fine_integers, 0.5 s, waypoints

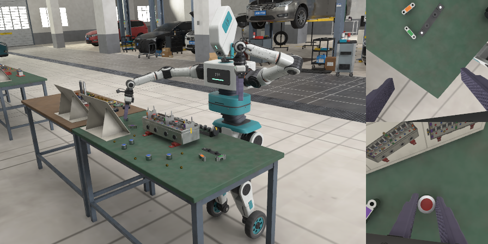R 464 -692 58, 21 -12 -97, -49 -87 0, 33. L 330 333 351, 0 0 -100, -71 -71 0, 128. Base. Camera 1667 1447 763, -61 -73 -30, -76 65 -5
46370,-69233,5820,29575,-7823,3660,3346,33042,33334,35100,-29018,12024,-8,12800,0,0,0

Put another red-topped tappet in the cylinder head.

44954,-56814,18543,31125,-743,3923,2348,33021,33356,35101,-29018,12025,-15,12800,-8,1,-2
